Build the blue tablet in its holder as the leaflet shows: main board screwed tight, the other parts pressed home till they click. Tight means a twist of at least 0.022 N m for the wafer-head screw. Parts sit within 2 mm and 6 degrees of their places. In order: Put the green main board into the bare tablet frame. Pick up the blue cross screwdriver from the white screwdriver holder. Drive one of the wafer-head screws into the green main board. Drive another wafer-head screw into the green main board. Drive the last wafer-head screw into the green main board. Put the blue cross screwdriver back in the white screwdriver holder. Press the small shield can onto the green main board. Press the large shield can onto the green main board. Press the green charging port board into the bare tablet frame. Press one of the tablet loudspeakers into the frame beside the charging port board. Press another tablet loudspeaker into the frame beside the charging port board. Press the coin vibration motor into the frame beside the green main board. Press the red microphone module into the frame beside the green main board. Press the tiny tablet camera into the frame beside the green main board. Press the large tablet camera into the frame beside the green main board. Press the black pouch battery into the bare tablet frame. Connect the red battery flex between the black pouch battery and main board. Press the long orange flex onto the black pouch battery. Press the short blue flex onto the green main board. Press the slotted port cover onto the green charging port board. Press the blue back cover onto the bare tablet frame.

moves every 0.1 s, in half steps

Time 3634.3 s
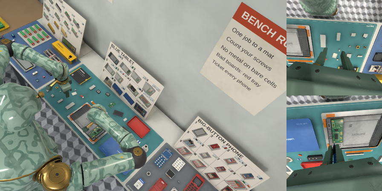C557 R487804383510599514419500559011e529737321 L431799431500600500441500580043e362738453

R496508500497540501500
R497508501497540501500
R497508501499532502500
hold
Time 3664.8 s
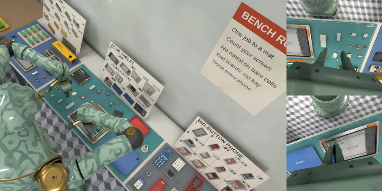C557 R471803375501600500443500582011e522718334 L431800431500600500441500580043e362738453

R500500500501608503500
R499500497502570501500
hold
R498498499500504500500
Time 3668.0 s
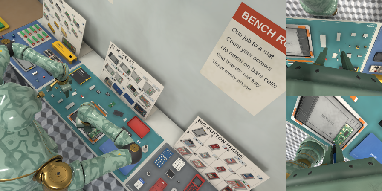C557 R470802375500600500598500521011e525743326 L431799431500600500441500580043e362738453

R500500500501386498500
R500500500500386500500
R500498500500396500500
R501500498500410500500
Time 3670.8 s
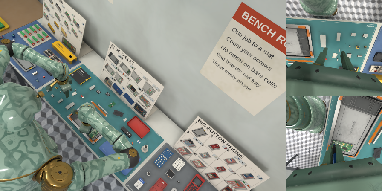C557 R471803375500600501527499596011e523751324 L431800431500600500441500580043e362738453

hold
hold
hold
hold
hold
R501502498
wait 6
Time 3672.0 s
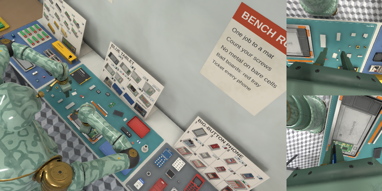C557 R471803375500600501527499596011e523752324 L431799431500600500441500580043e362738453

R498502499498548499500
R500504500497594501500
R500504500499614502500
R498504499500616500500
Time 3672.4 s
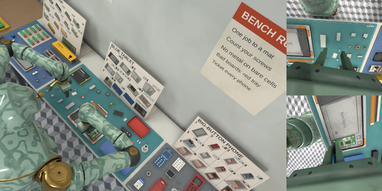C557 R471803375499600500579501562011e524748325 L431799431500600500441500580043e362738453

R498504499501618498500
R498504499501618498500e502486505
R500504500500616500500
R500504500500616500500
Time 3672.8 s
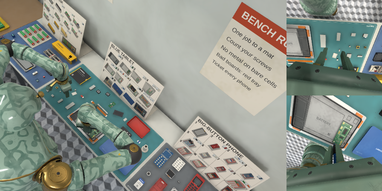C557 R470803374499600500598501482011e525744326 L431799431500600500441500580043e362738453

R500504500501618498500
R500504500501618498500
R500504500500616500500
R500506500500616500500
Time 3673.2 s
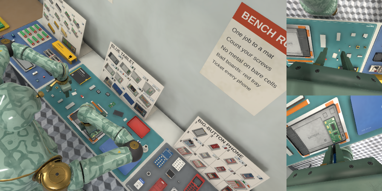C557 R470803375499600501561501421011e525738327 L431799431500600500441500580043e362738453

R501506503498616499500e498484510
R502506501498618499500
R502506501500618500500
R502506501501616498500
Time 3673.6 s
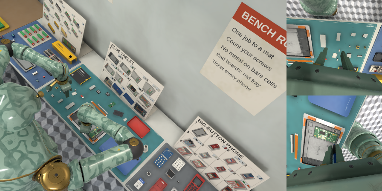C557 R470803375499600501471501404011e525734329 L431799431500600500441500580043e362738453

R502506501498616499500
R502506501498618499500e499482508
R503506499500618500500
R503506499500616500500
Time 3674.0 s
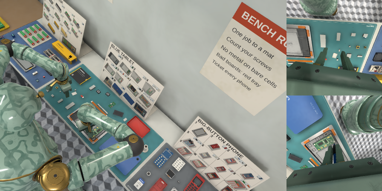C557 R470803375499600501409500458011e525729330 L431799431500600500441500580043e362738453

R503506499498616499500
R503506499498616499500e497484507
R503506499498618499500
R503506499500618500500
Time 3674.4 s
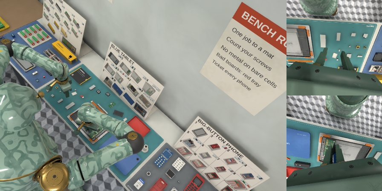C557 R471803375499600500408499540011e524725332 L431799431500600500441500580043e362738453

R503506497500616500500
R502506496500616500500
R501506498498616499500
R501506498498610499500e494486508
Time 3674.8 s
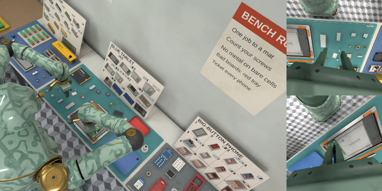C557 R471803375500600500468500595011e523720333 L431799431500600500441500580043e362738453

R501506498500570500500
R501506498500528500500
hold
R500506500
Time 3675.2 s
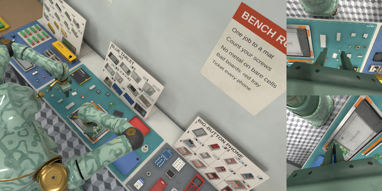C557 R471803375499600500489500599011e523719333 L431799431500600500441500580043e362738453

R500504500501500498500
R500500500
R500496500500492500500
R500496500500454500500
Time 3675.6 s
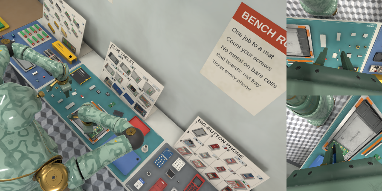C557 R471803375500600500483500599011e523719334 L431799431500600500441500580043e362738453

R498496499500412500500
R498498499500390500500
R499498502500386500500
R497500501500386500500
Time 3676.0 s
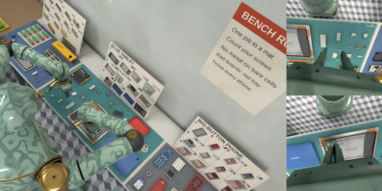C557 R471803375500600500425500566011e524722332 L431799431500600500441500580043e362738453

R497500501500386500500
R496500498501386498500e505530493
R498500499501386498500
R499500497500386500500
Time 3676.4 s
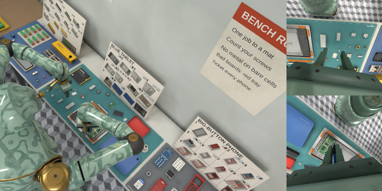C557 R470803375500600500402500478011e525728331 L431799431500600500441500580043e362738453

R499500497500386500500
R498498499500386500500
R498500499501384498500
R499500497501386498500
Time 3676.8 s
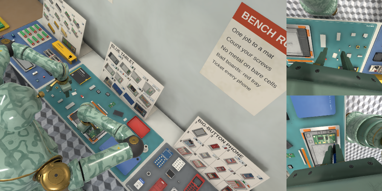C557 R470803375500600500451500413011e525732330 L431799431500600500441500580043e362738453

R499500497500386500500
R501498498500386500500e499528491
R501500498500386500500
R499500497501386498500
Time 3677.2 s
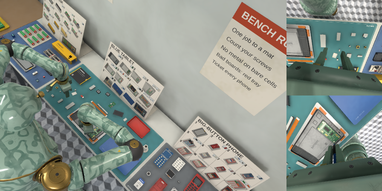C557 R470803375500600500531500405011e525737328 L431799431500600500441500580043e362738453

R499500497501384498500
R501500498500384500500
R501500498500386500500
R501500498500386500500
